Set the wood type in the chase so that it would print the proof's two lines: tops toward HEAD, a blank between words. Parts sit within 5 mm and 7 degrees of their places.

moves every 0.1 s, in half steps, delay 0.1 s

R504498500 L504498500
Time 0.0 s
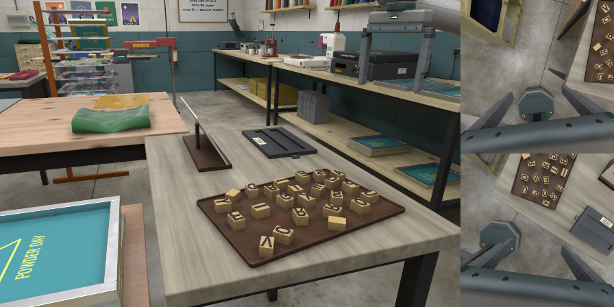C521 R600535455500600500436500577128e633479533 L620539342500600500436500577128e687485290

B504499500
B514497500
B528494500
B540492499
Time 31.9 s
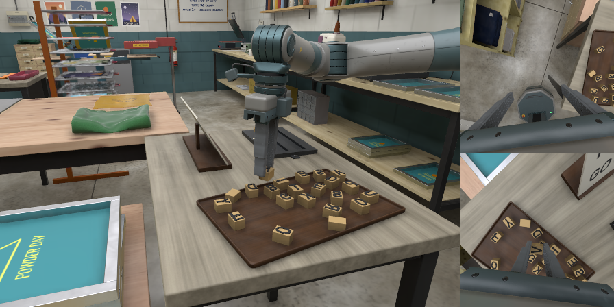C521 R520574422495600499556503583031e575519490 L592539327500600500436500577128e658485275

R522496670496534502500
R520496671497534503500
R520498669497534503500
R520500669497534503500
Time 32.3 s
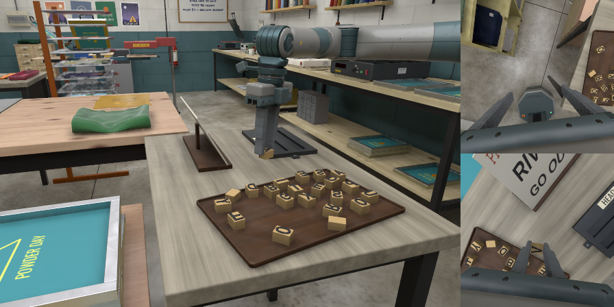C521 R523574449494600498571506571031e587509507 L592539327500600500436500577128e659485275

R520502671496534502500
R520504671497534503500
R520504671497534503500
R520506671497534503500e568452535
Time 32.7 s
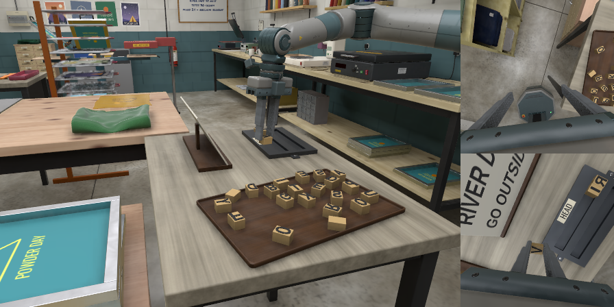C521 R526576484491600497585509552031e608491522 L592539327500600500436500577128e659485275

R522508668497534503500e557470528
R520512658497532503500
R519512641499528503500
R514512609498520501500
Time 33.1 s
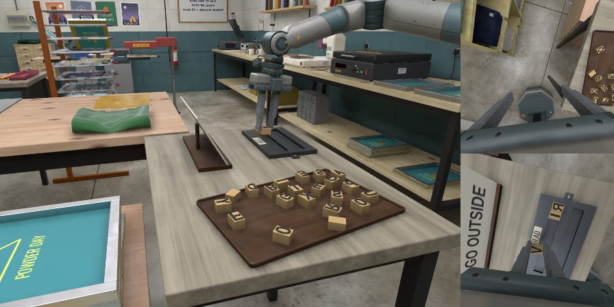C521 R529578512489599496593512534031e618486527 L592539327500600500436500577128e658485275

R511510575498514501500
R507506538500508500500
R504502516
R503498503
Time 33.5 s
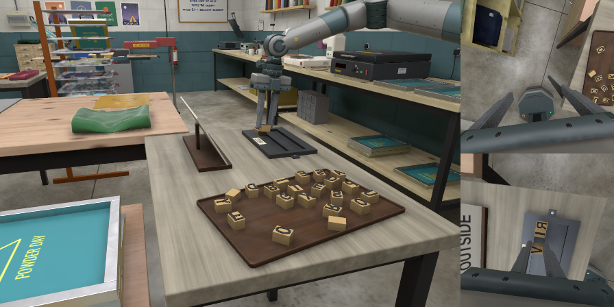C521 R530580522489599497596512527031e620485528 L592539327500600500436500577128e659485275

hold
hold
R502508499
R502518499
R502524499
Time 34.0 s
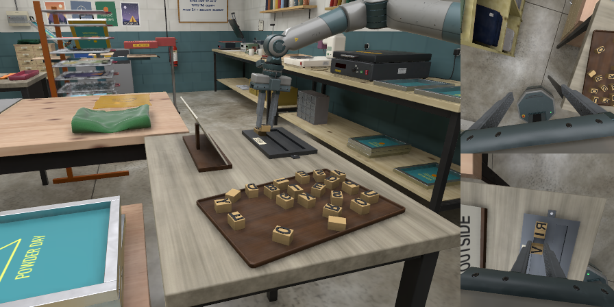C521 R530581523489599497596512527031e619486528 L592539327500600500436500577128e658485275

R503520501
R505512502
R510506503
R509502501501500493500
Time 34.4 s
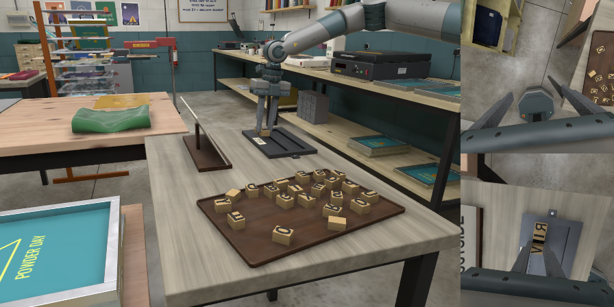C521 R531585523489599497596512527031e618486528 L592539327500600500437500577128e658485275

R504502500505500485500
R501504502505500481500
R500508504507500484500
R498506505503500492500
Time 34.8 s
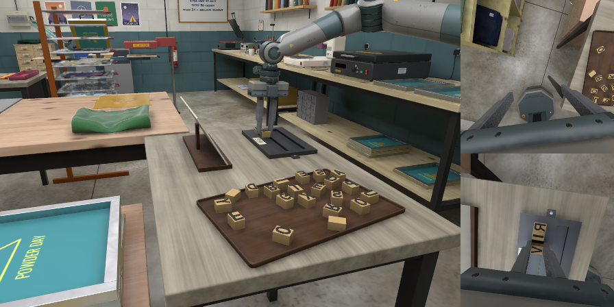C521 R531586523497600499596503527031e613489525 L592539327500600500436500577128e659485275

R500502504501500497510
hold
R502498499500500500500
hold
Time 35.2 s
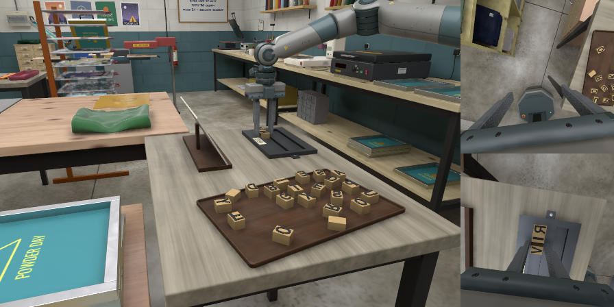C521 R530586524500600500596500527041e611490524 L592539327500600500437500577128e659485275

R502498499
hold
hold
hold
hold
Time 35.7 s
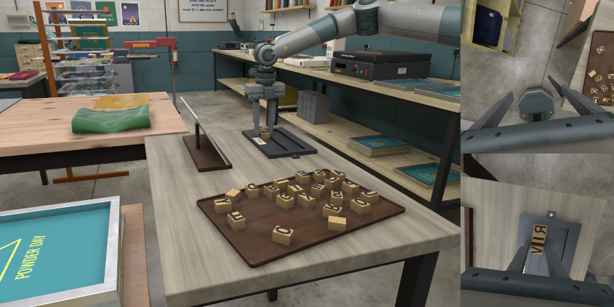C521 R530587524500600500596500527041e611490524 L592539327500600500436500577128e659485275

R502476499
R503458497
R508454477500496500500
R515464453500492500500
R520474418500486500500e508496503
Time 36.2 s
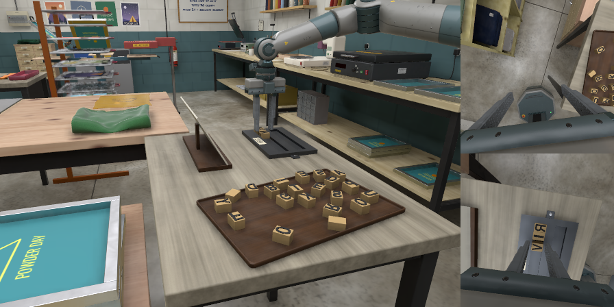C521 R531581522500600500596500529041e613488525 L592539327500600500436500577128e659485275

R524476391500480500500
R529480365500476500500
R533480348500472500500
R535484337500472500500
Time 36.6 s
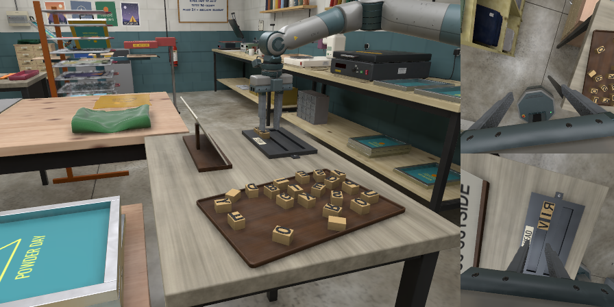C521 R535577502500600501592500540041e614487525 L592539327500600500436500577128e658485275

R536486334497470499500
R536492334497470499500
R536496336497470499500
R536500334499472498500
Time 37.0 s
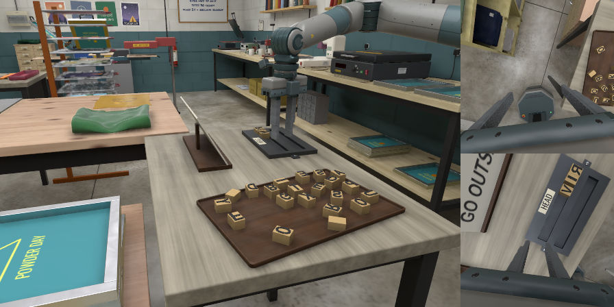C521 R541575472500600501583500556041e607491522 L592539327500600500436500577128e658485275

R536502334499472498500
R536506334498472501500
R535508338498470501500
R535512347498472501500
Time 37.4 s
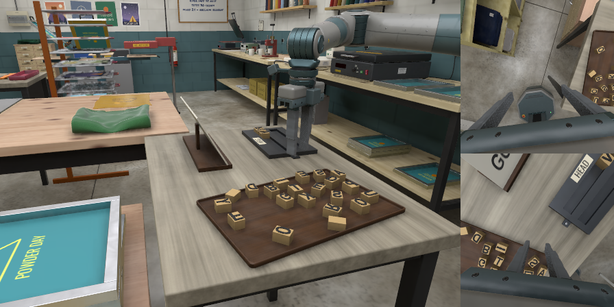C521 R547576443500600501571500570041e592505512 L592539327500600500436500577128e658485275

R531514364500476500500e420580412
R523516393500482500500e438558424
R517514426498488501500e460540445
R512508461
